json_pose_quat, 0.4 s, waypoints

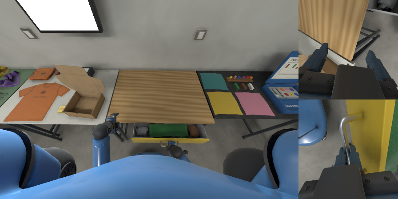R 243 -172 696, 32 0 -95, 95 0 32, 12. L 366 233 930, 56 1 -83, -83 1 -56, 92. Base. Head 0 56. Camera 100 0 1602, 56 0 -83, 0 -100 0
{"right": {"position": [0.243, -0.172, 0.696], "rotation": [0.118, 0.699, 0.696, 0.115], "gripper": 0.012}, "left": {"position": [0.366, 0.233, 0.930], "rotation": [0.209, -0.674, 0.679, -0.204], "gripper": 0.092}, "base": [0.000, 0.000, 0.000], "head": [0.001, 0.977]}

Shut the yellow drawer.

{"right": {"position": [0.323, -0.173, 0.694], "rotation": [0.164, 0.689, 0.687, 0.164], "gripper": 0.008}, "left": {"position": [0.367, 0.233, 0.930]}}
